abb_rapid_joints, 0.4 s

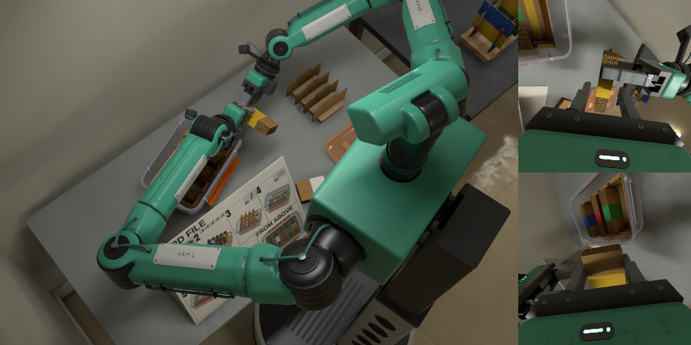R joints 73 53 -103 107 113 -35 31, 512 -126 215, -1 72 -70, -1 -70 -72, 61. L joints 68 28 -93 108 -103 40 -103, 483 -87 251, 0 -71 -71, 0 -71 71, 50. Torso joints 801. Base. Camera -10 584 1749, 22 -35 -91, -80 -60 3
T_ROB_R: MoveAbsJ [73.5,52.8,-102.8,106.8,113.3,-34.8,31.2], vmax, fine, tool0;
T_ROB_R: g_MoveTo 61.2;
T_ROB_L: MoveAbsJ [68.4,28.1,-92.6,108.0,-102.9,39.7,-103.4], vmax, fine, tool0;
T_ROB_L: g_MoveTo 50.4;
Set_torso [800.9];
Set_base [0.0,0.0,0.0];

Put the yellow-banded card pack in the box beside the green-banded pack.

T_ROB_R: g_MoveTo 51.3;
T_ROB_L: MoveAbsJ [67.0,25.9,-93.2,106.2,-105.0,38.9,-103.0], vmax, fine, tool0;
Set_base [0.0,0.1,0.0];
